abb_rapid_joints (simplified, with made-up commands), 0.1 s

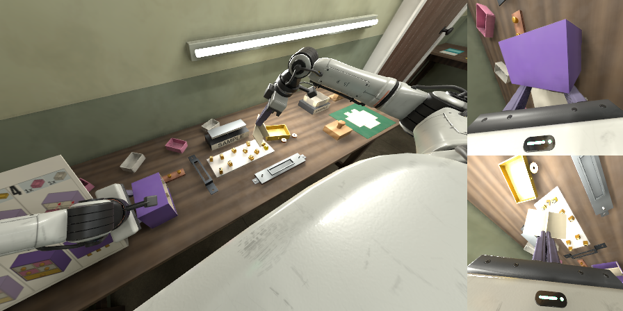R joints 47 75 -43 101 -100 75 -20, 507 -414 157, 36 12 -92, -64 75 -15, 1. L joints 98 26 -128 116 -137 60 18, 485 110 48, 52 -3 -85, -85 5 -52, 70. Torso joints 388. Base. Camera 135 -43 553, 54 -36 -76, -55 -84 0
T_ROB_R: MoveAbsJ [47.5,74.8,-42.7,101.4,-100.1,75.1,-20.3], v10, fine, tool0;
T_ROB_R: g_MoveTo 1.4;
T_ROB_L: MoveAbsJ [98.1,25.9,-128.5,116.3,-136.5,60.3,17.8], v10, fine, tool0;
T_ROB_L: g_MoveTo 70.1;
Set_torso [388.0];
Set_base [0.0,0.0,0.0];

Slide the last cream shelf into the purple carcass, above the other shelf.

T_ROB_R: MoveAbsJ [46.6,73.9,-41.7,103.8,-96.8,75.9,-2.1], v300, fine, tool0;
T_ROB_R: g_MoveTo 0.0;
T_ROB_L: g_MoveTo 69.6;
Set_base [0.1,0.0,0.0];
